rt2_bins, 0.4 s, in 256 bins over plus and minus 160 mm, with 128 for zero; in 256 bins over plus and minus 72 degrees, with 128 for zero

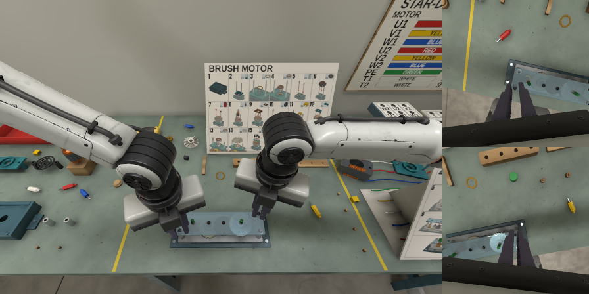R 342 -95 74, 0 0 -100, -34 -94 0, 8. L 301 97 73, 0 0 -100, 36 -93 0, 17. Base. Head 0 48. Camera 148 0 530, 67 0 -74, 0 -100 0

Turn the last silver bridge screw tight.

0 128 128 129 128 128 93 210 128 128 128 128 128 163 255 128 128 128 128 128
